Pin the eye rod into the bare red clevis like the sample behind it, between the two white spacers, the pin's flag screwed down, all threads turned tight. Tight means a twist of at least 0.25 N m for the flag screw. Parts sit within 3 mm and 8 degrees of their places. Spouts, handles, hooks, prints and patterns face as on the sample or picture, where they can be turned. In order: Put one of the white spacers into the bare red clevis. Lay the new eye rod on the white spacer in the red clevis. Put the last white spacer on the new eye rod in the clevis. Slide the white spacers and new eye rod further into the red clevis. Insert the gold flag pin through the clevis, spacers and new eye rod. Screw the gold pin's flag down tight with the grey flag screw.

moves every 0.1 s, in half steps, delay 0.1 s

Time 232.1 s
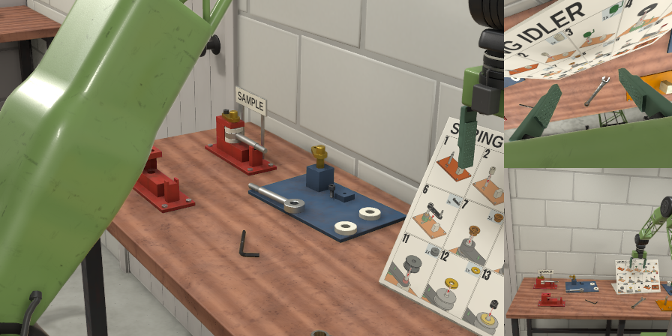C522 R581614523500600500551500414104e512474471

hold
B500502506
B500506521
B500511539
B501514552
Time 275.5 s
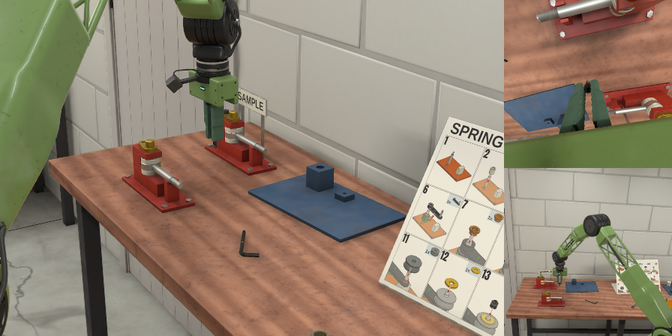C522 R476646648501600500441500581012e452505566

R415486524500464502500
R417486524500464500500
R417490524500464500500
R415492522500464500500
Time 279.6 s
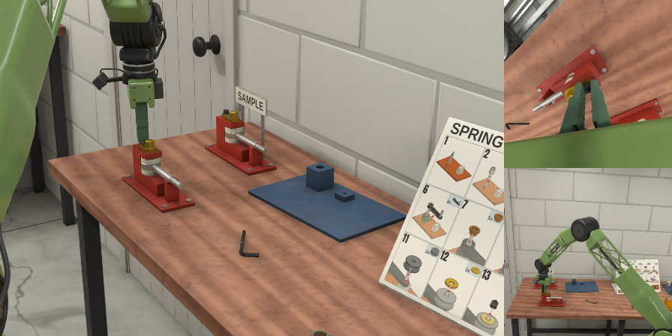C522 R441649657500600500490500599012e429507573

R500500500500580500500
R500500500500580500500
R500500500500580500500
R500500500500580500500
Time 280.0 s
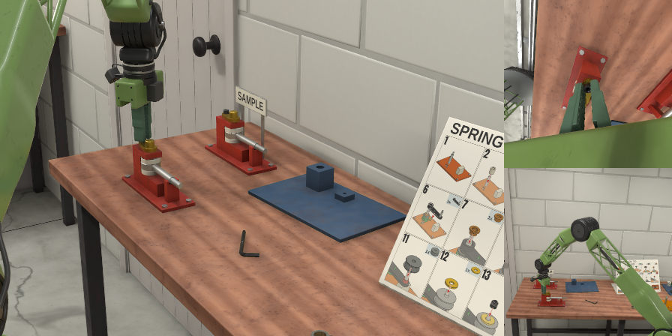C522 R441649657500600500549500587012e429507573

R500500500500580500500
R500500500500580500500
R500500500500580500500
R500500500500580500500
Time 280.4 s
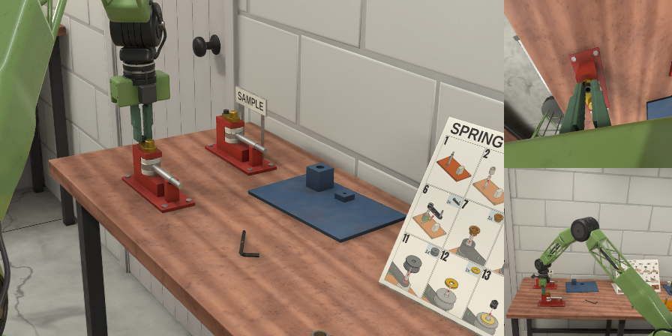C522 R441649657500600500590500543012e429507573

R500500500500580500500
R500500500500580500500
R500500500500580500500
R500500502500580500500
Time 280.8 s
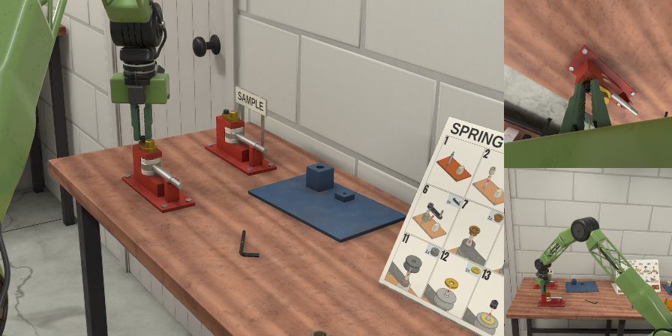C522 R441650657500600500599500484012e429508573

R500500502500580500500
R500500500502580500500
R500500500502582498500
R498500500500582500500
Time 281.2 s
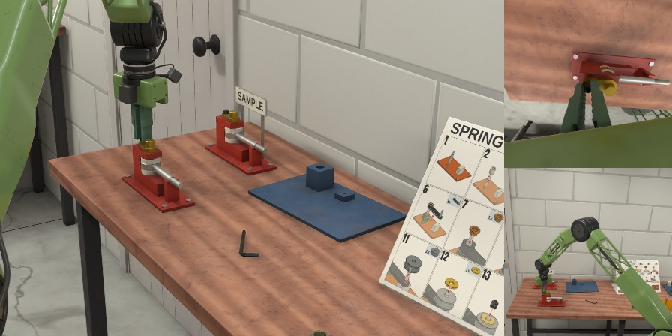C522 R441650657500600500571500430011e430507573

R498500500500580500500
R500500500500580500500
R500500500500580500500
R498500500500580500500
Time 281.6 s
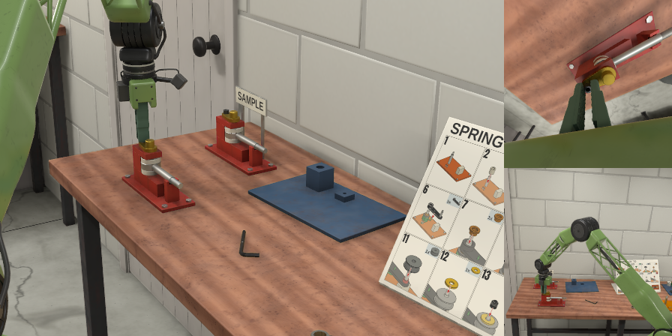C522 R441650657500600500518500402011e429507573

R498500502500580500500
R498500502500580500500
R500500502502580500500
R500500502502580500500
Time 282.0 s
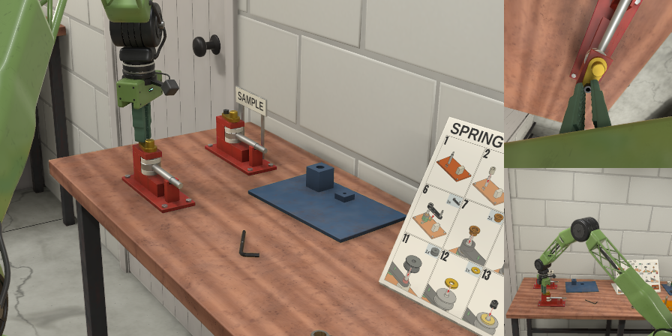C522 R441650657501600500458500409011e429508573

R498500502500580500500
R498500502500580500500
R498500502502580500500
R500500502502580500500
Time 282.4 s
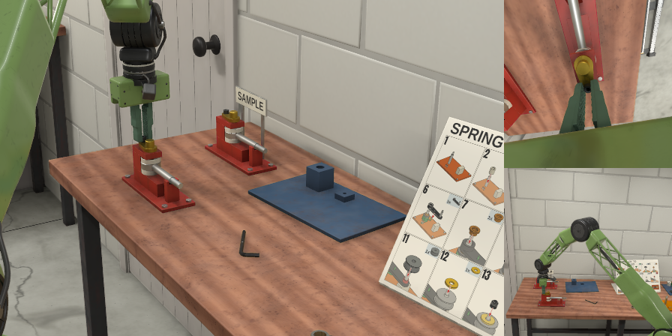C522 R441650657500600500413500450011e429508574

R500500502502576500500
R500500502500550500500
hold
hold
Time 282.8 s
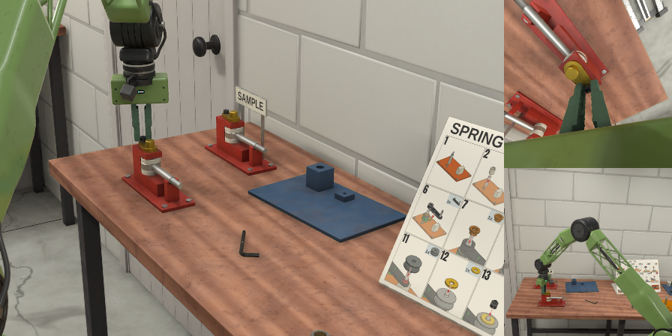C522 R441650657500600500400500493011e429508573

R498500502502500500500
hold
hold
R500500502500500500510
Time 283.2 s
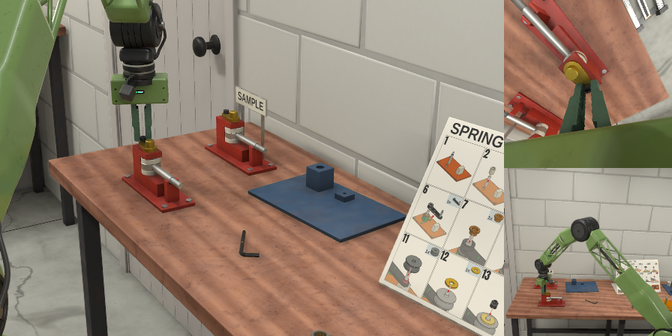C522 R441650657500600500400500493011e429508573

R500500502500498500506
hold
hold
R500500500500496500500
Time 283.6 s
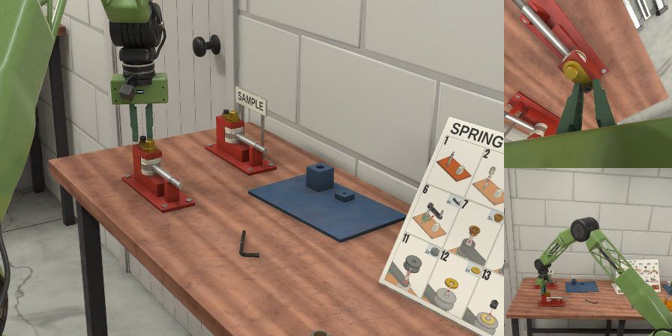C522 R441650657500600500400500493018e429508574

R500500500500470500500
R500500500500440500500
R500500498500424500500
R500500500500420500500
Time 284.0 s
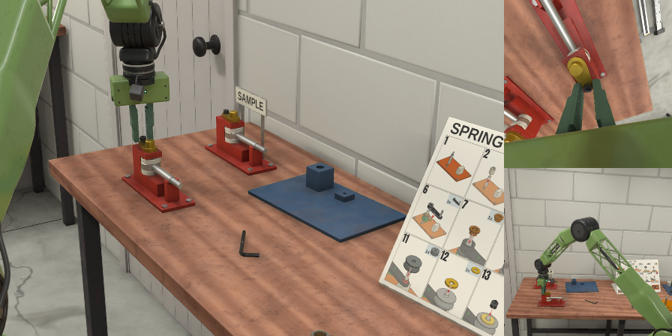C522 R441650657500600500407500463018e429508574

R500500500500418500500
R500500500500418500500
R500498500500418500500
R500498500500418500500
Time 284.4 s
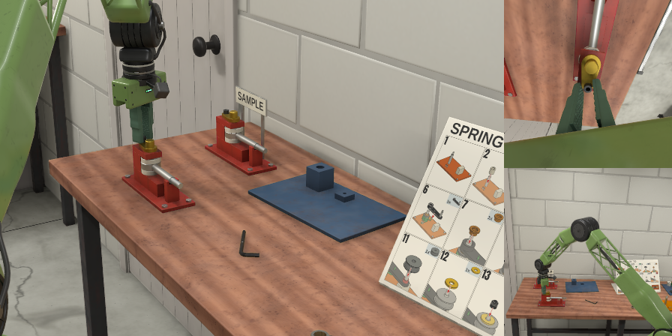C522 R441650657500600500446501416018e429507573

R500500500500418500500
R500500500498418500500
R500500500498420500500
R500500500500420500500
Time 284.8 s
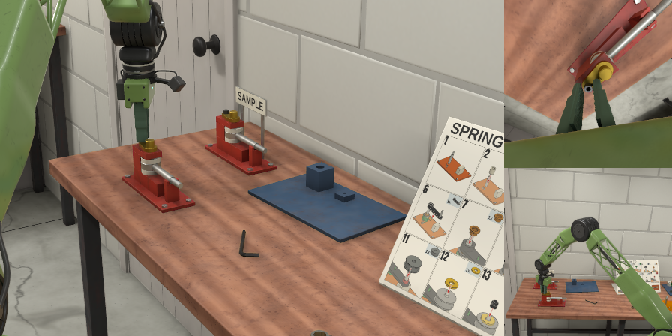C522 R441649657500600500506500400018e429507573

R500500500500418500500
R500500500500418500500
R500500500500418500500
R500498500500418500500
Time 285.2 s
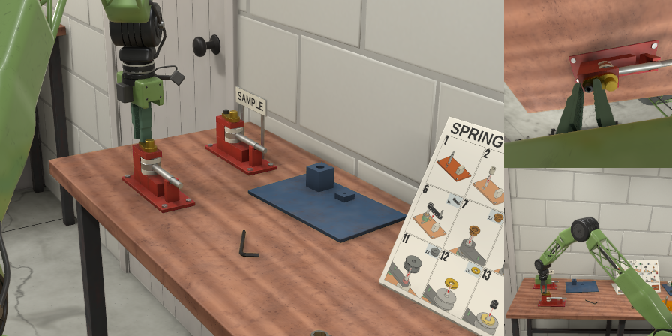C522 R441650657500600500563500423018e429507573

R500500500500418500500
R500502500500418500500
R500500500500418500500
R500498500498418500500
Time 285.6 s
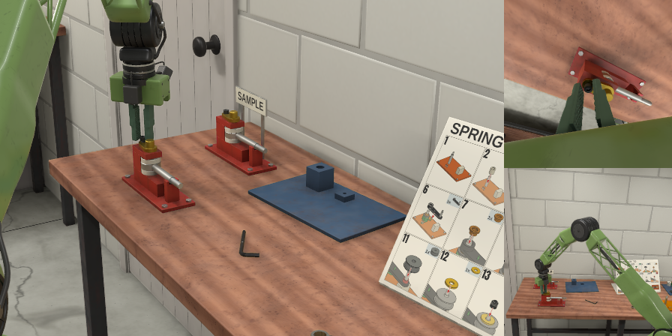C522 R441649657500600500597500475018e429507573

R500500500498418500500
R500500500500420500500
R500500500500420500500
R500498500500418500500
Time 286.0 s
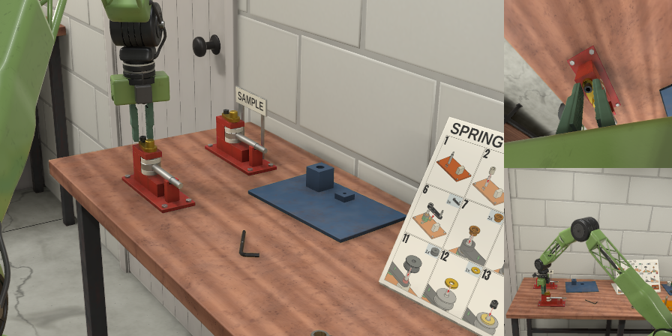C522 R441649657500600500593500536018e429507573

R500500500500418500500
R500500500500418500500
R500500500500418500500
R500500500500418500500
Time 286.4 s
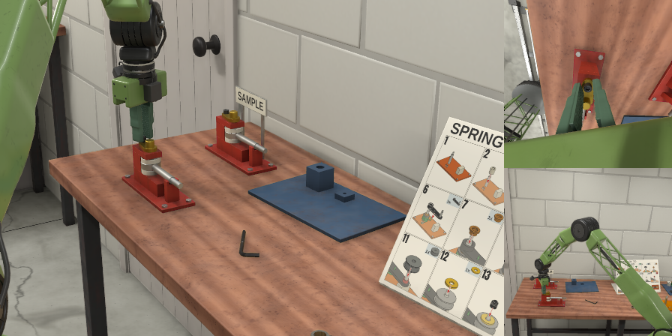C522 R441649657500600500554500584018e429507573

R500498500500418500500
R500500500500418500500
R500500500500418500500
R500500500500418500500
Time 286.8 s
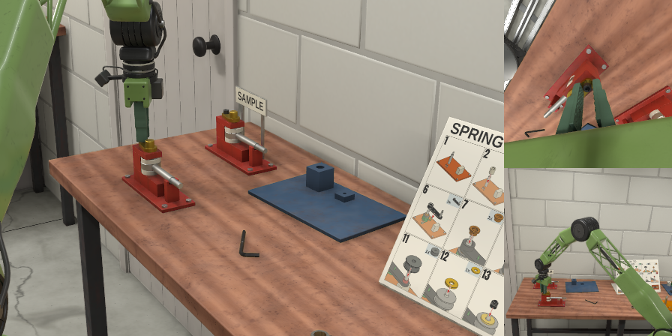C522 R441649657500600500502500600018e429507573

R500500500500420500500
R500500500500420500500
R500500500500418500500
R500500500500418500500
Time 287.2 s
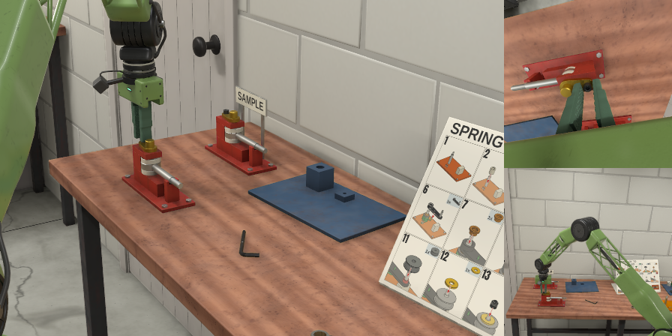C522 R441649657500600500444500583018e429507573

R500500500500418500500
R500498500500432500500
R500500500500464500500
hold
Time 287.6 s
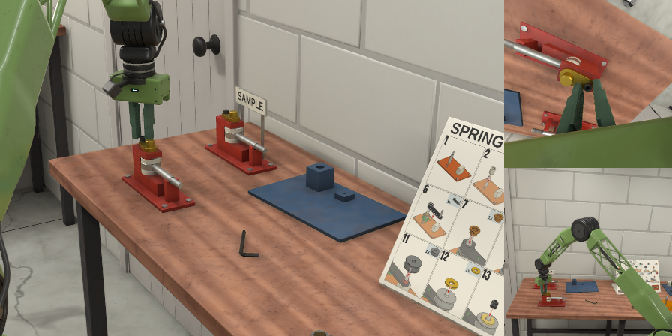C522 R441649657500600500406500535018e429507573

R500500500500498500500
hold
hold
R500500500500502500482
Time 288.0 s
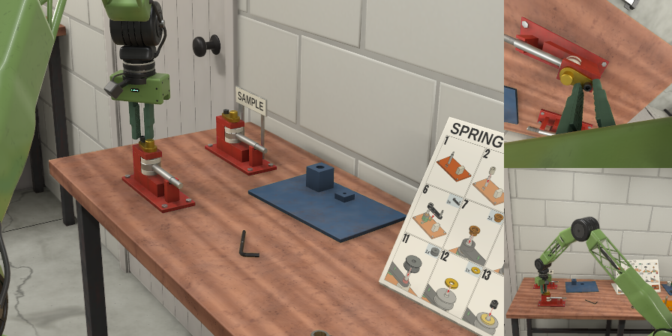C522 R441649657500600500406500533018e429507573

hold
R498500500500500500500
hold
hold
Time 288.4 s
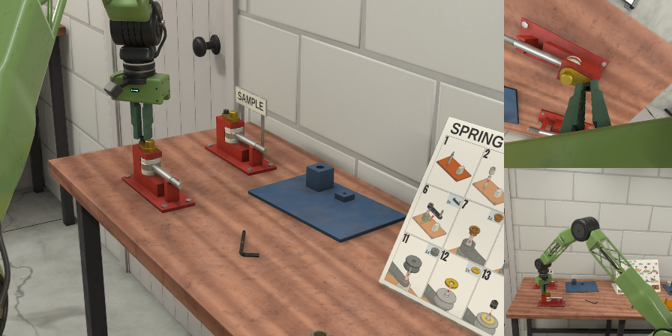C522 R441649657500600500406500533011e429507573

R500500500
R500500500500514500500
R500500500500546500500
R498500500500570500500
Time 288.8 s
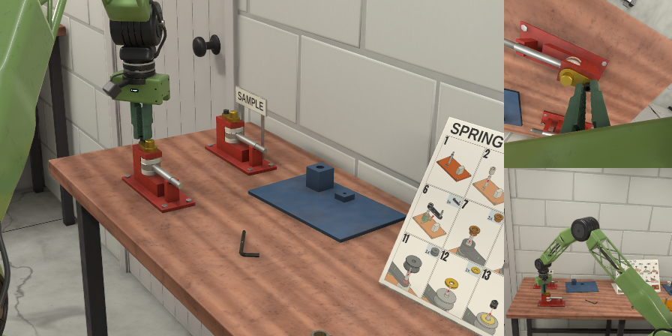C522 R441649657500600500409500542010e429507573

R498500500500580500500
R498500500500582500500
R498500500500582500500
R498500500500582500500
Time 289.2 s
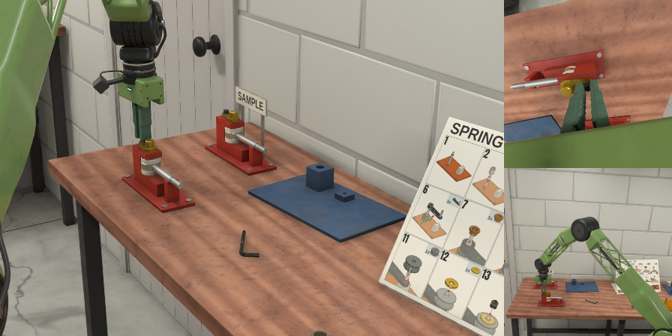C522 R441649657500600500449500586010e429507573

R498500500500582500500
R498500500500582500500
R498500500500582500500
R498500502500582500500
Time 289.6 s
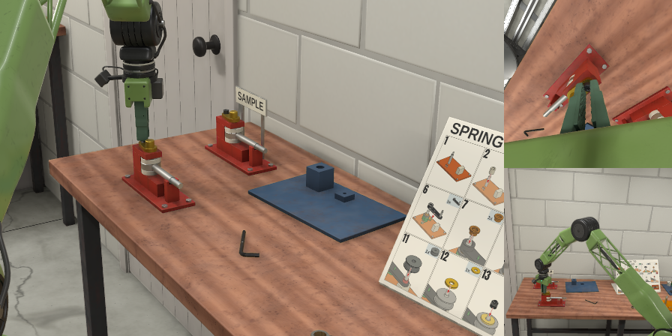C522 R441649657500600500509500600010e429507573

R498500502500582500500
R498500502502582500500
R498500502502582500500
R498500502500582500500
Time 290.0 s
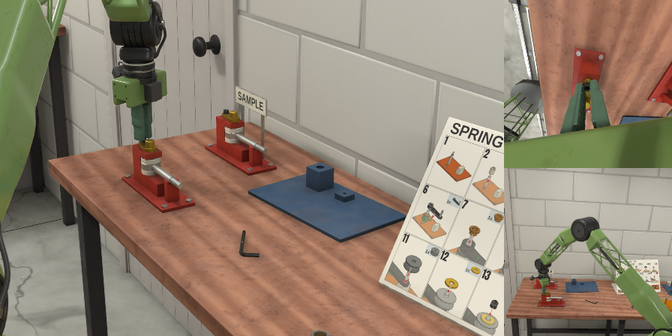C522 R441649657500600500565500576010e429507573

R498500502500584500500
R498500502500584500500
R498500502502582500500
R498500502502582500500
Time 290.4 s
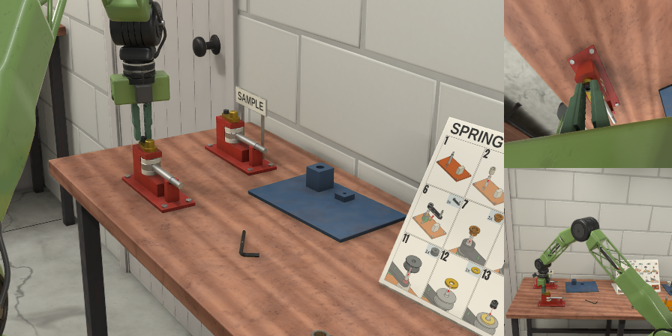C522 R441649657500600500598500522010e429507573

R498500502500582500500
R500500502500582500500
R500500502500582500500
R500500502500582500500
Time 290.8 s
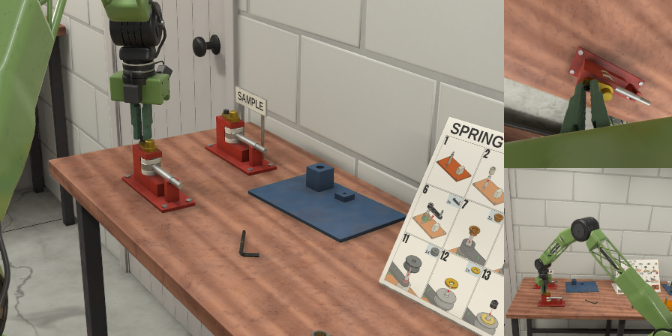C522 R441649657500600500592500461010e429507573

R498500502502582500500
R500500502502582500500
R500500502500582500500
R500500502500582500500
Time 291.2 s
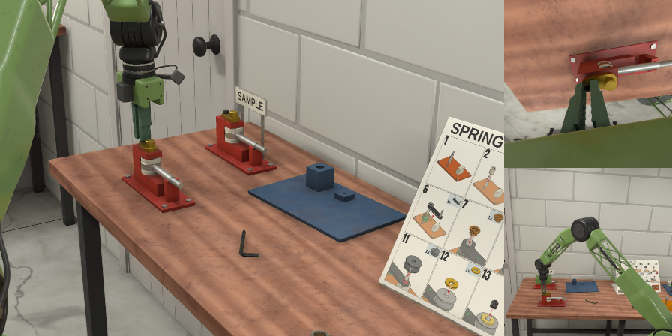C522 R441649657500600500552500414010e429507573

R500500502502582500500
R500500502500582500500
R500500502500582500500
R500500502502582500500
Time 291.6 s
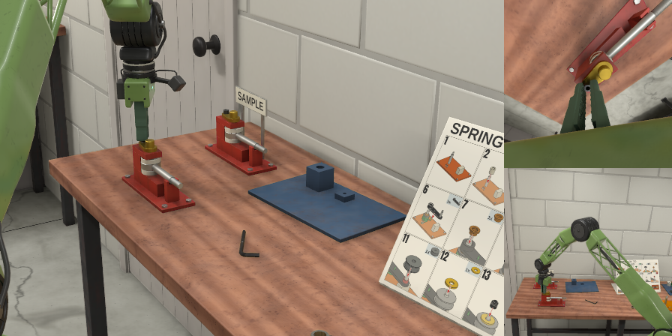C522 R441649657500600500492500400010e429507573

R500500502500582500500
R500500500500582500500
R500500500502582498500
R500500500500582500500
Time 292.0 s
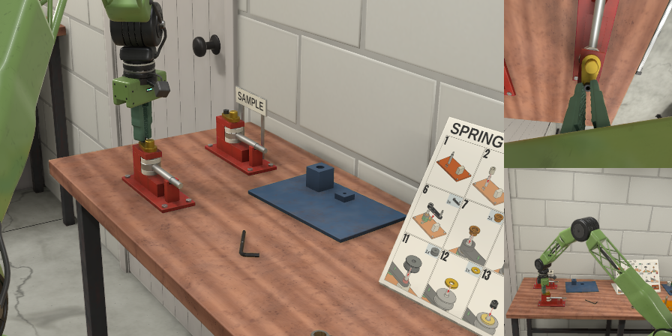C522 R441649657500600500435500424010e429507573

R500500500500582500500
R500500500500582500500
R500500500500580500500
R500500500500554500500
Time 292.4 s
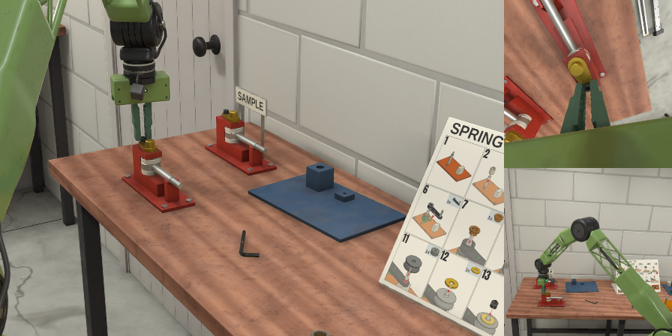C522 R441649657500600500403500477010e430507573

R500500500500522500500
hold
hold
R500500500500498500510
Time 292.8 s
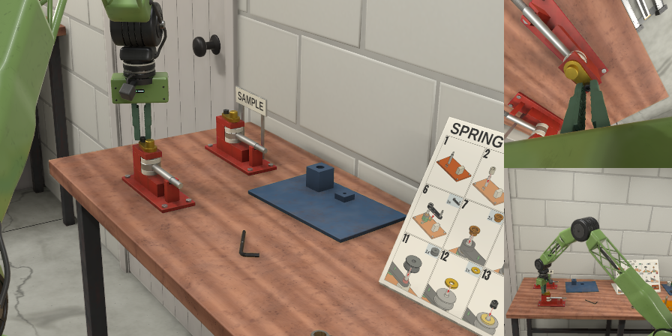C522 R441649657500600500400500493010e430507573

R500500500500500500507
R500500500500500500500
hold
R500500500500498500500
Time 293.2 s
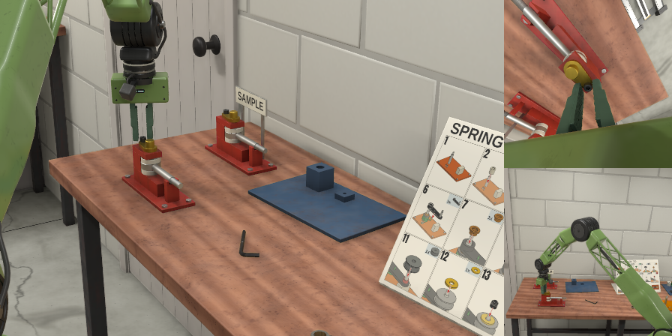C522 R441649657500600500400500493017e430507573

R500500500500472500500
R500500500500438500500
R500500500500422500500
R500500500500420500500
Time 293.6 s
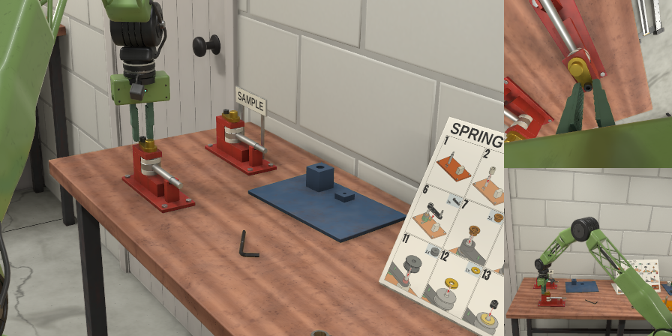C522 R441649657500600500404500470017e430507573

R498500500500418500500
R498500500500418500500
R500500500500418500500
R502500500500418500500
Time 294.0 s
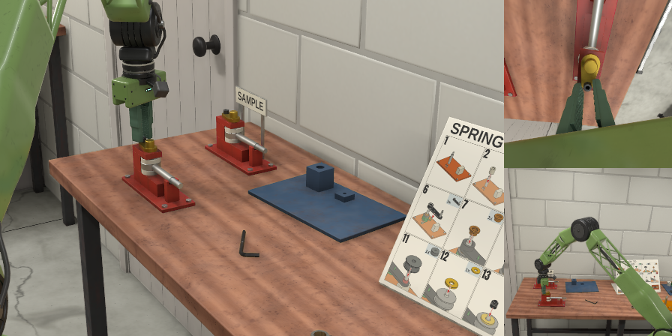C522 R441649657500600500446500416017e429507573

R500500500500418500500
R500500500500418500500
R500500500500420500500
R500500500500420500500
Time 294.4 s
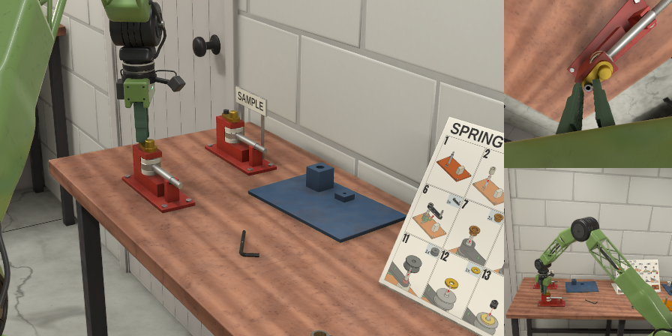C522 R441649657500600500506500400017e429507573

R500500500500418500500
R500500500500418500500
R500500500500418500500
R500500500500418500500
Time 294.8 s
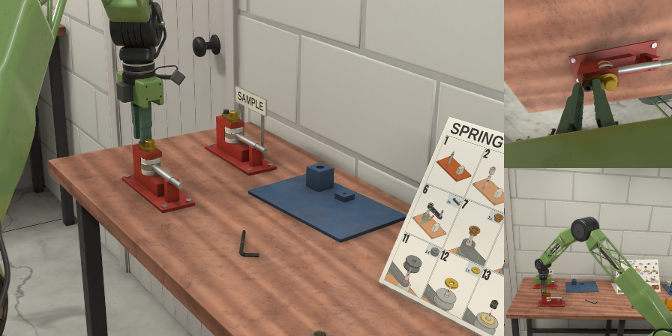C522 R441649657500600500563500422017e429507573

R500500500500418500500
R500500500500418500500
R500500500500418500500
R500500500500420500500
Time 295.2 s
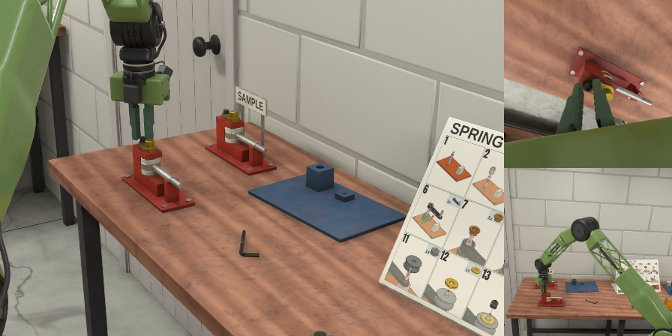C522 R441649657500600500597500474017e429507573

R500500500500420500500
R500500500500418500500
R500500500500418500500
R500500500500418498500
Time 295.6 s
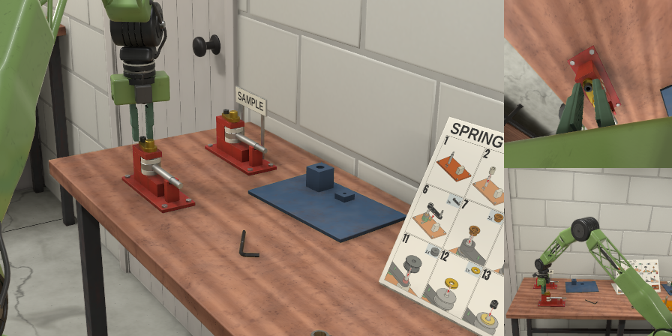C522 R441649657500600500593500535017e430507573

R500500500500418498500
R500500500500418500500
R500500500500418500500
R500500500500418500500
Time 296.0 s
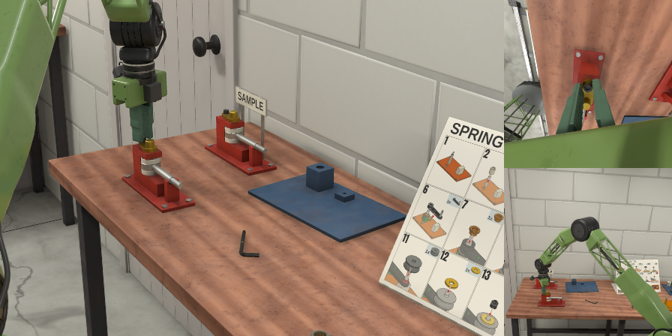C522 R441649657500600500555500584017e429507573

R500500500498418500500
R500500500498420500500
R500500500500420500500
R500500500502418500500
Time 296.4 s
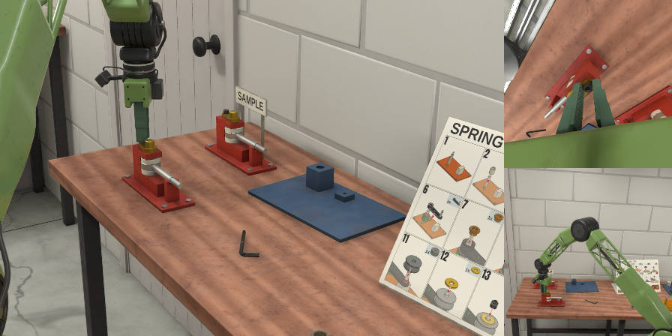C522 R441649657500600500496500600017e429508573

R500500500500418500500
R500500500500418500500
R500500500500418500500
R500500500500418500500
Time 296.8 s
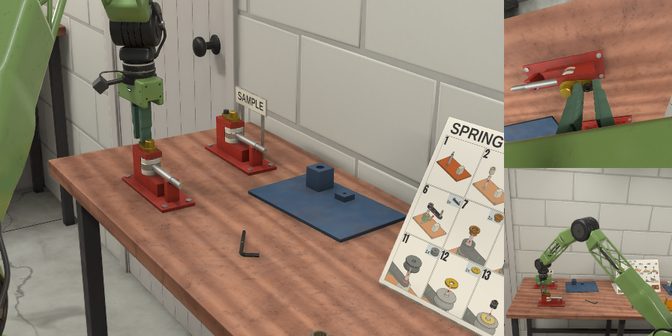C522 R441649657500600500438500578017e429507573

R500500500500418500500
R500500500500432500500
R500500500500464500500
hold
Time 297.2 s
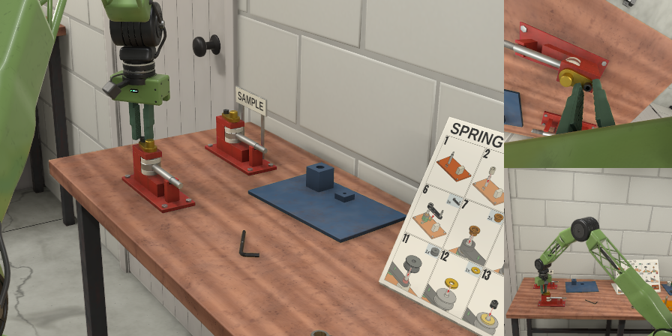C522 R441649657500600500406500535017e429507573

hold
R500500500500500500483
hold
hold
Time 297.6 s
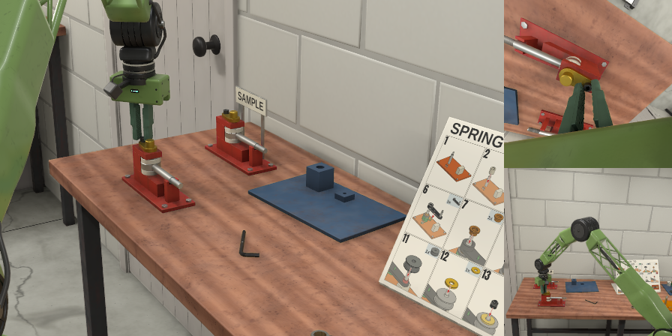C522 R441649657500600500406500534013e429507573

hold
hold
hold
R498500500500504500500
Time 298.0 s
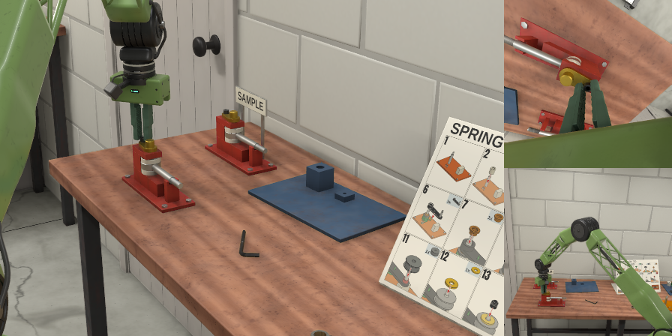C522 R441649657500600500406500534011e429507573

R498500500500528500500
R498500500500560500500
R500500500500578500500
R498500500500584500500
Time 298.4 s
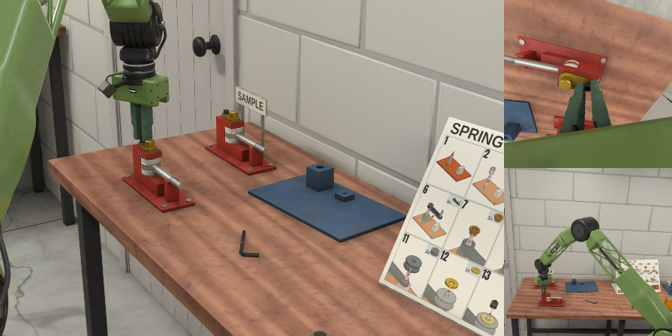C522 R441649657500600500420500560011e429507573

R498500500500584500500
R498500500500582500500
R498500500500582500500
R498500500500582500500
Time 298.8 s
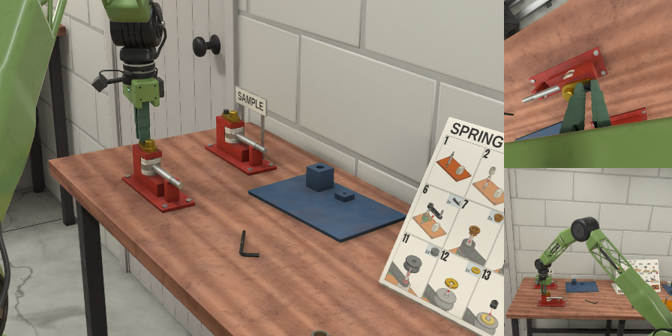C522 R441649657500600500471500596011e429507573

R498500500500582500500
R498500500500584500500
R498500502500584500500
R498500502500582500500
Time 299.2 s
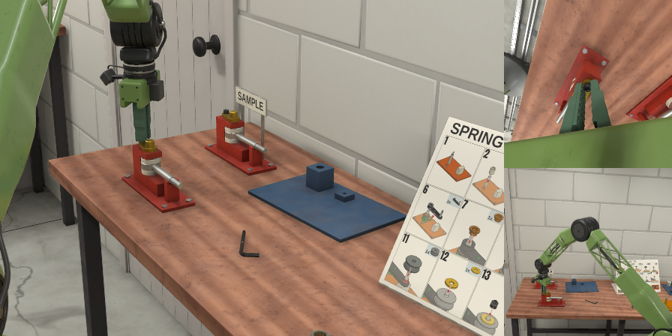C522 R441649657500600500533500595011e429507573

R498500502500582500500
R498500502500582500500
R498500502500582500500
R498500502500582500500
